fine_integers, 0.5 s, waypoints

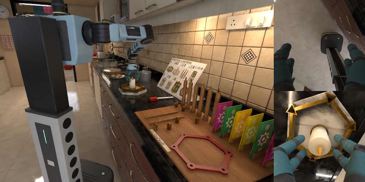R 512 -225 105, -1 1 -100, -82 57 1, 58, tips 18 -37 131, 19 37 131, -19 37 131, -19 -37 131. L 378 251 359, 0 0 -100, 0 -100 0, 112, tips 19 66 131, 19 -66 131, -19 -66 131, -19 66 131. Base. Camera -618 -666 415, 89 32 -32, 34 -94 1
51183,-22474,10457,14598,-27798,-160,5822,1835,-3721,13066,1857,3722,13079,-1857,3744,13065,-1857,-3746,13055,37840,25104,35904,31397,14,-26,11170,1858,6611,13104,1857,-6608,13104,-1857,-6608,13104,-1857,6614,13101,0,0,0

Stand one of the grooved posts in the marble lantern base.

48775,-28561,18791,13136,-28553,-111,3474,1823,-2542,13065,1857,2554,13089,-1857,2542,13066,-1857,-2543,13056,37815,25164,35899,31398,13,-3,11170,1858,6611,13104,1857,-6608,13104,-1857,-6608,13104,-1857,6614,13101,0,6,1
